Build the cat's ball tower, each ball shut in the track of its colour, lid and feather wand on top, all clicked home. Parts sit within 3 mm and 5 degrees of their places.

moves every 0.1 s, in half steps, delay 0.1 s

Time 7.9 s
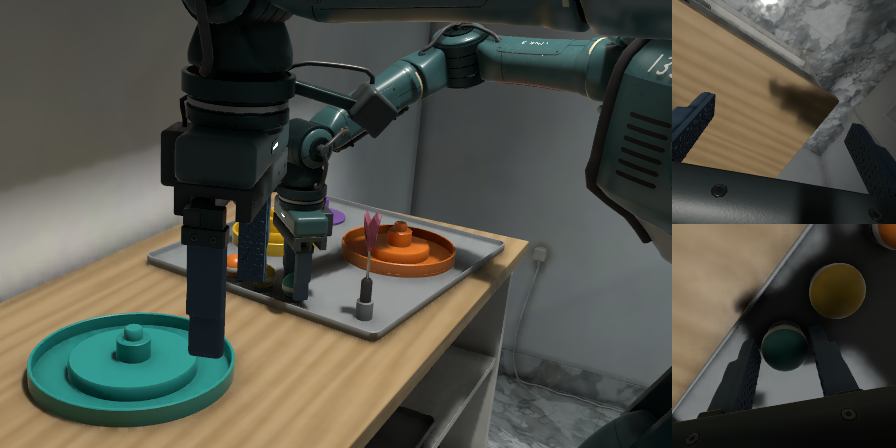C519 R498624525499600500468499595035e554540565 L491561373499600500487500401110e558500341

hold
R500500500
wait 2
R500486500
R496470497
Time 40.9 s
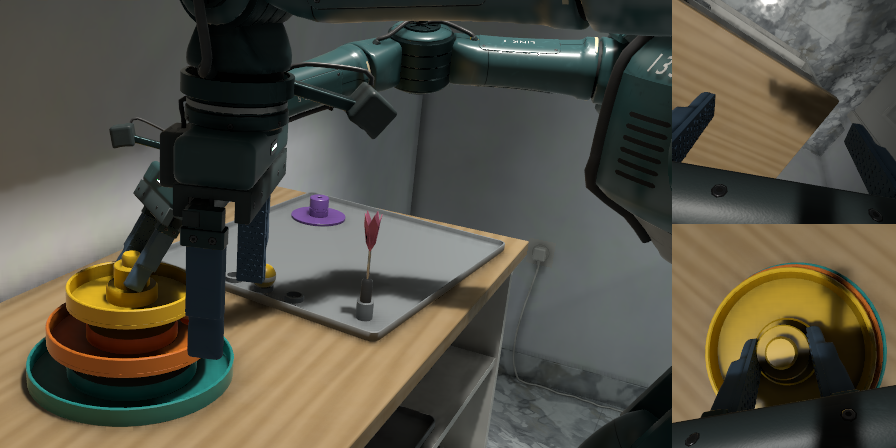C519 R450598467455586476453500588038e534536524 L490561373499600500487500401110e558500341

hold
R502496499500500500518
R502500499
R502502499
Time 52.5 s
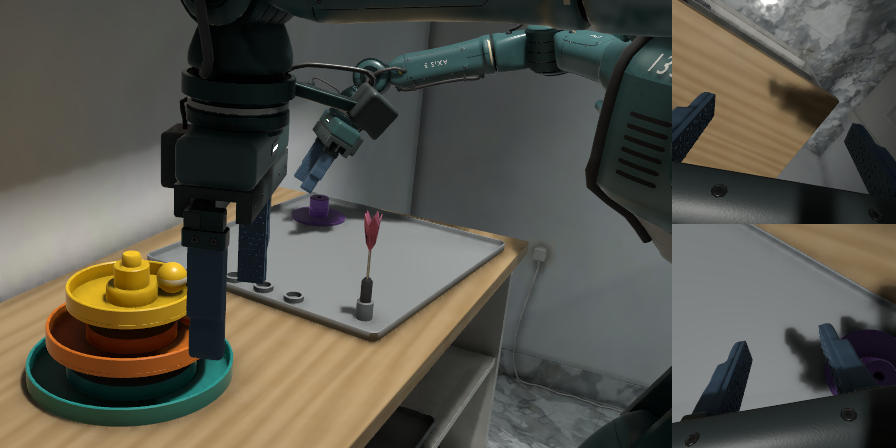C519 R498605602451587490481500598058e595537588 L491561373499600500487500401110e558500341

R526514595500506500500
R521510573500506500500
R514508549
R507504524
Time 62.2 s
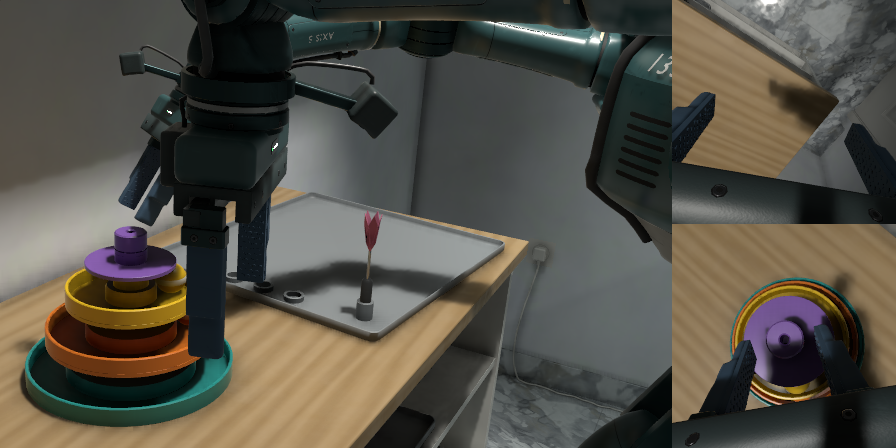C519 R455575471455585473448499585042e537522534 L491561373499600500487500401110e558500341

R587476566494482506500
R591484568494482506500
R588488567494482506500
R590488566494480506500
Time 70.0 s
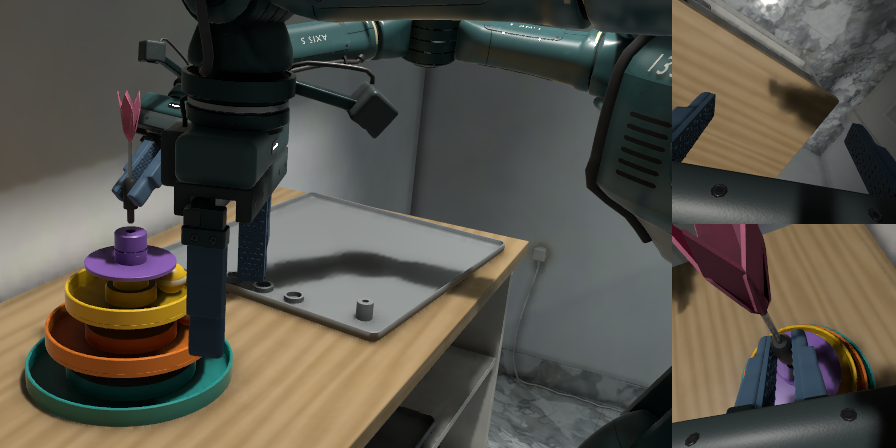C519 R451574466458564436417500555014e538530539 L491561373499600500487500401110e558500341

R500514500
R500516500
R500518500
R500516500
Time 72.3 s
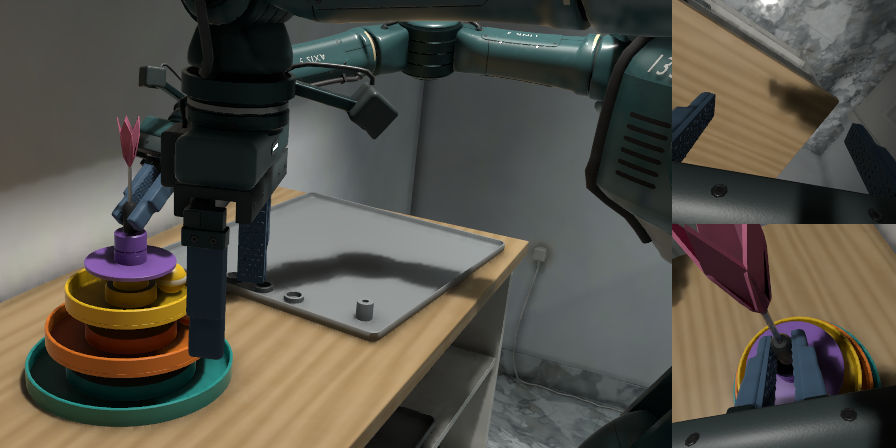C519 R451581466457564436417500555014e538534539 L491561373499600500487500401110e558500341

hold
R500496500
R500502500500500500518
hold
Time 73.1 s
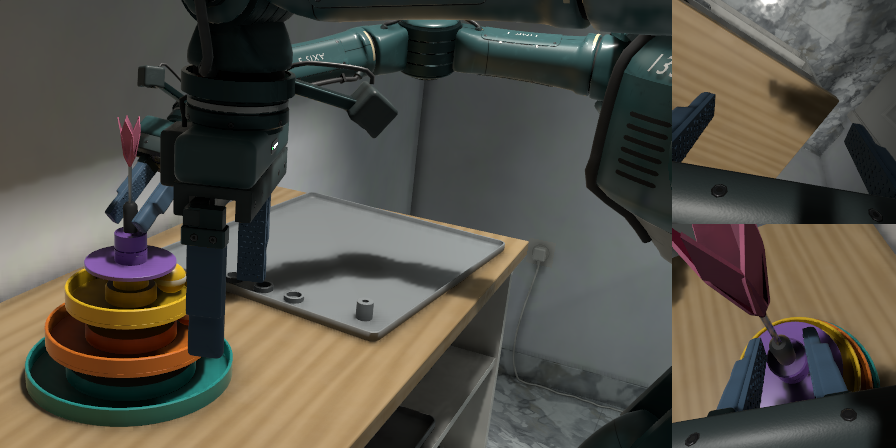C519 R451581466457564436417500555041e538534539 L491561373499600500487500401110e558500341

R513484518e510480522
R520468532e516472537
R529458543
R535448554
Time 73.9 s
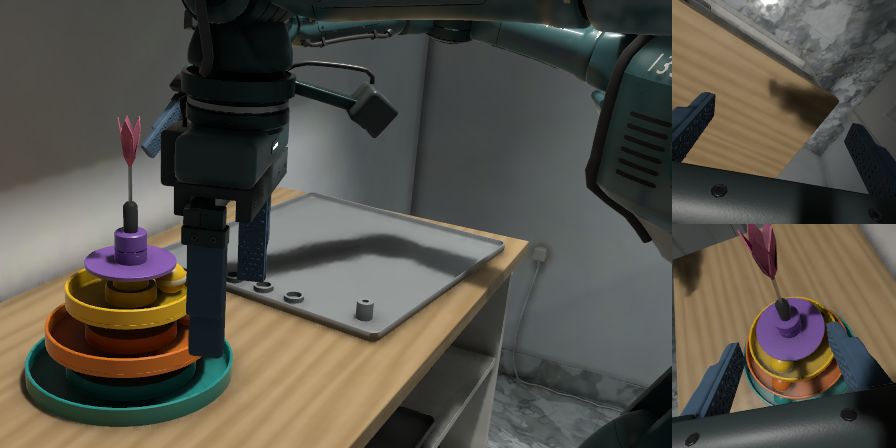C519 R462563483457564437417499556070e549522558 L491561373499600500487500401110e558500341

R516476525
R507488512
hold
hold
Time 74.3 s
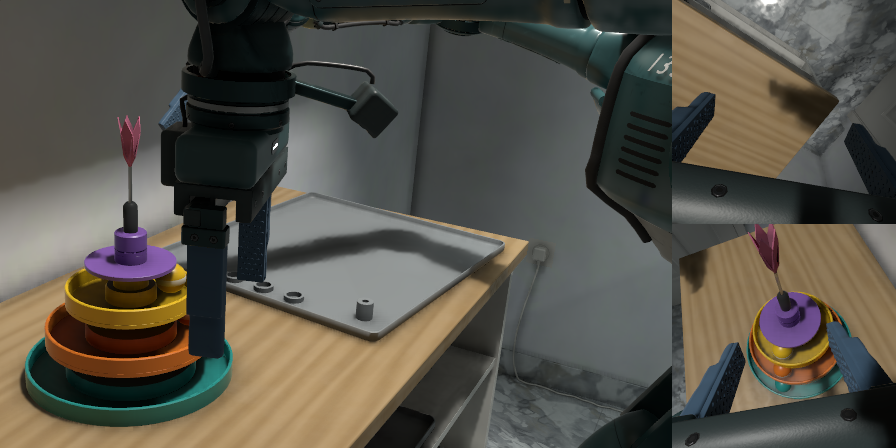C519 R465560487457564437417500555070e552520561 L491561373499600500487500401110e558500341

hold
hold
hold
hold
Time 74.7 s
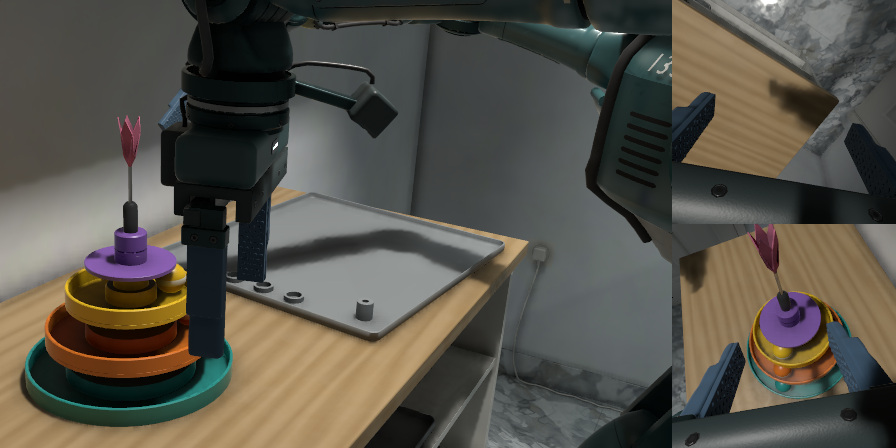C519 R465560487458564436417500555070e552520560 L491561373499600500487500401110e558500341

hold
hold
hold
hold
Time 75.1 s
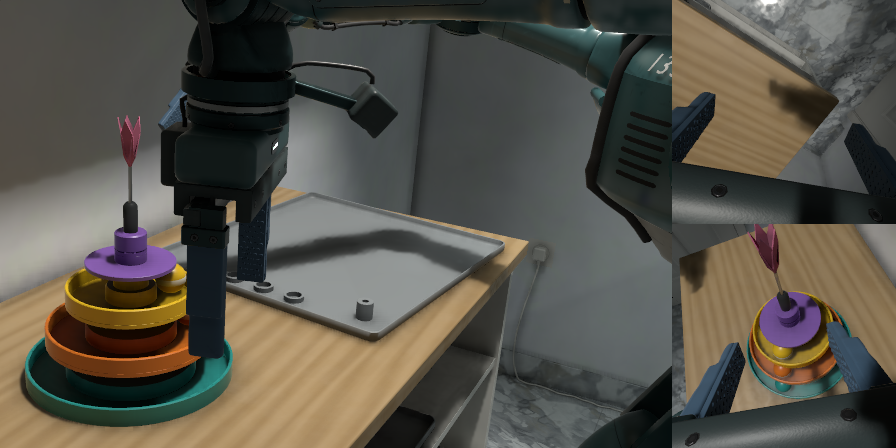C519 R465560487458565436417500555070e552520560 L491561373499600500487500401110e558500341

done
